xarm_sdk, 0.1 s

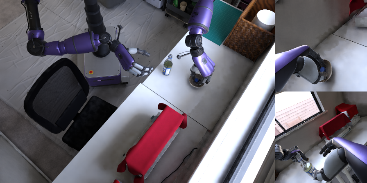R 635 390 920, 0 91 -42, 100 0 0, 95, tips 27 21 218, 37 141 219, 7 143 220, -22 143 213, -48 146 191. L 743 753 780, 0 0 -100, -79 -62 0, 20, tips 26 -56 218, 42 -102 219, 11 -101 219, -18 -76 98, -39 -73 89. Camera 1447 189 2155, -43 7 -90, 12 99 2
right.set_servo_cartesian([634.6, 390.2, 919.8, -179.8, -64.9, 89.8])
right.set_gripper_position(479)
right.move_thumb(26.6, 21.1, 217.7)
right.move_index(36.6, 141.5, 219.4)
right.move_middle(6.6, 142.6, 219.6)
right.move_ring(-21.9, 143.2, 213.1)
right.move_little(-48.1, 145.9, 191.4)
left.set_servo_cartesian([742.6, 753.1, 779.9, 179.9, 0.0, -51.8])
left.set_gripper_position(100)
left.move_thumb(26.1, -55.8, 217.6)
left.move_index(42.1, -102.3, 219.0)
left.move_middle(11.1, -101.3, 218.9)
left.move_ring(-17.5, -75.8, 97.5)
left.move_little(-38.7, -73.1, 88.9)

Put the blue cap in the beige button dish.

right.set_servo_cartesian([634.9, 390.3, 919.5, -179.8, -64.9, 89.8])
right.set_gripper_position(480)
right.move_thumb(26.7, 21.2, 217.8)
right.move_index(36.6, 141.7, 219.4)
right.move_ring(-21.8, 143.4, 213.1)
right.move_little(-48.1, 146.1, 191.4)
left.set_servo_cartesian([742.7, 753.0, 780.1, 179.9, 0.0, -51.8])
left.set_gripper_position(30)
left.move_thumb(27.1, -60.8, 216.5)
left.move_index(41.1, -98.3, 218.0)
left.move_middle(11.1, -99.3, 218.9)
left.move_ring(-17.5, -75.7, 97.3)
left.move_little(-37.5, -72.4, 89.6)
